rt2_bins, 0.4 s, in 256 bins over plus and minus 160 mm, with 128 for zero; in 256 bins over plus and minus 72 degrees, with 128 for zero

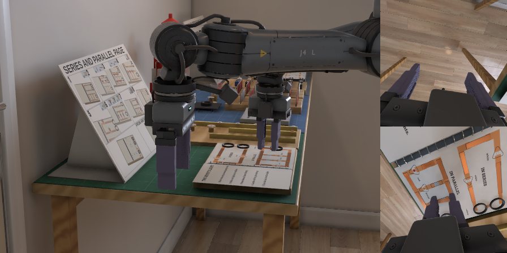R 313 -103 51, 0 -1 -100, 98 -19 0, 24. L 429 419 146, 0 0 -100, 0 -100 0, 94. Base. Camera 214 1330 466, 20 -95 -25, -98 -20 0

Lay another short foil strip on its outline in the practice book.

0 124 148 116 129 128 143 196 128 128 128 128 128 128 0 128 128 128
